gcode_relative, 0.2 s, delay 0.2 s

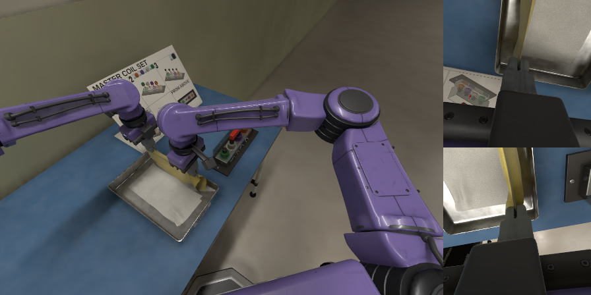R 438 7 131, 4 -3 -100, 72 -70 5, 2. L 564 136 131, 3 -4 -100, -72 70 -5, 2. Base. Head -12 50. Camera 126 -17 602, 63 -13 -77, -21 -98 0

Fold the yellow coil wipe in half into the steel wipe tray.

T1 G91 G1 X-8.6 Y8.7 Z-9.3 A-2.2 B-1.8 C0.1 S0.0
T2 G91 G1 X-8.8 Y8.6 Z-9.0 A-2.2 B-1.9 C0.1 S0.0
